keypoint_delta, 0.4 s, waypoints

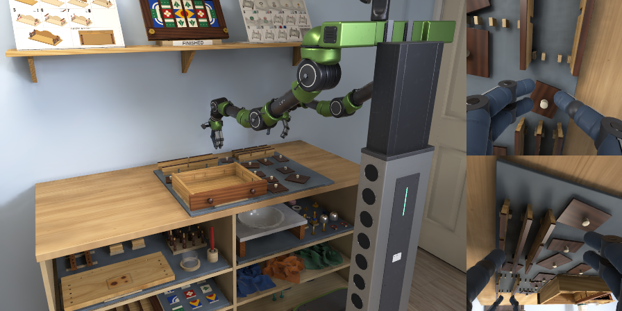R 241 590 2109, -32 87 -38, 76 -1 -65, 84, tips 0 -51 145, 12 50 147, -12 50 147. L -95 610 1959, 4 100 -8, -45 9 89, 20, tips 0 19 145, 12 -18 147, -12 -18 147. Base. Camera 723, 0 32 95, 100 1 0

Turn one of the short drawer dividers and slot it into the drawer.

R499500500497500502504500496t500499500i500500500m500500500 L499500500499501503503500495t500500500i500500500m500500500 B516387500
